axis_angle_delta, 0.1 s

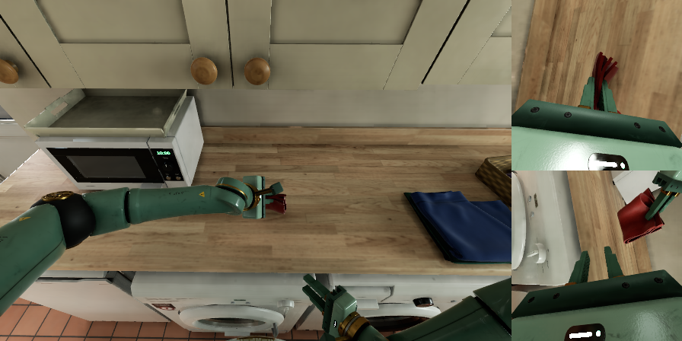R 277 -141 961, 76 53 -38, 45 0 89, 28. L 497 -40 1056, 53 -48 -71, -80 0 -60, 10. Base. Head 0 46. Camera 99 0 1583, 70 0 -72, 0 -100 0

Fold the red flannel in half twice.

right position: 0.0 0.0 0.0
left position: -0.4 0.1 -1.5; rotation: 0.00 -1.00 0.00 2.0; gripper: 0.6
base: 0.0 0.0 0.0
